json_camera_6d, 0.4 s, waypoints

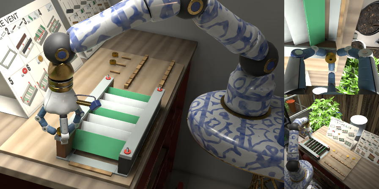R -212 108 1005, -9 85 51, -67 33 -67, 31, tips 0 -24 133, 20 12 133, -20 12 133. Camera 707, 9 -85 -51
{"arm": {"position": [-0.212, 0.108, 1.005], "rotation": [0.738, 0.404, -0.540, -0.668, 0.332, -0.666], "gripper": 0.031, "thumb": [0.000, -0.024, 0.133], "index": [0.020, 0.012, 0.133], "middle": [-0.020, 0.012, 0.133]}}

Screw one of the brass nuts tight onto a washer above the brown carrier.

{"arm": {"position": [-0.211, 0.109, 1.005], "rotation": [0.970, -0.041, 0.238, 0.224, 0.516, -0.827], "gripper": 0.031, "thumb": [0.000, -0.024, 0.132], "index": [0.021, 0.012, 0.133], "middle": [-0.020, 0.012, 0.133]}}
